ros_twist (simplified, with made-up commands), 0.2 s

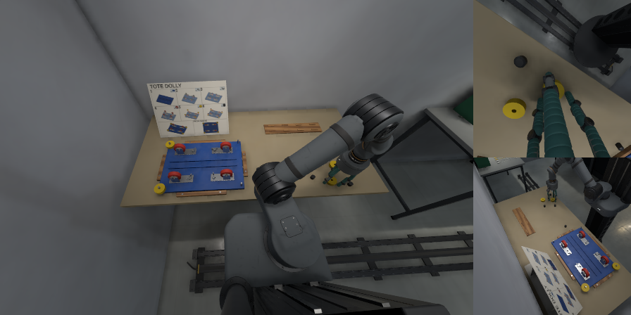R 333 -336 17, 0 0 -100, -96 27 0, 62. Base. Camera 11 164 735, 56 -4 -83, -6 -100 0

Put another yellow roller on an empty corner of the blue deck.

twist: {linear: {x: 0.000, y: 0.000, z: 0.000}, angular: {x: 0.00, y: 0.00, z: 0.04}}
gripper: {position: 0.043}
cmd_vel: {linear: {x: 0.000, y: 0.000}, angular: {z: 0.00}}
